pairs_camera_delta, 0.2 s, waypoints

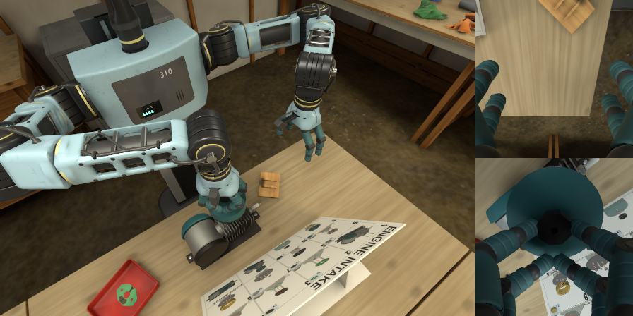R -31 101 546, 7 60 80, 99 3 -10, 24, tips 18 -20 131, 19 21 131, -19 6 127, -19 -7 127. L 171 -48 662, 7 60 80, -54 -65 54, 100, tips 19 58 131, 19 -58 131, -19 -58 131, -19 58 131. Base. Camera 723, -7 -60 -79

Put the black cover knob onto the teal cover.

R: position x=-10 y=-4 z=+4 rotation rx=+2.6 ry=+22.4 rz=+29.6 grip=-15 thumb thumb_x=+0 thumb_y=+10 thumb_z=-3 index index_x=+0 index_y=-15 index_z=-5 middle middle_x=+0 middle_y=+1 middle_z=+0 ring ring_x=+0 ring_y=+0 ring_z=+0 | L: position x=+0 y=+0 z=+0 rotation rx=+0.0 ry=+0.1 rz=-0.1 grip=-1 thumb thumb_x=+0 thumb_y=+1 thumb_z=+0 index index_x=+0 index_y=-1 index_z=+0 middle middle_x=+0 middle_y=+0 middle_z=+0 ring ring_x=+0 ring_y=+1 ring_z=+0 | base forward=+0 left=+0 turn_left=+0.0
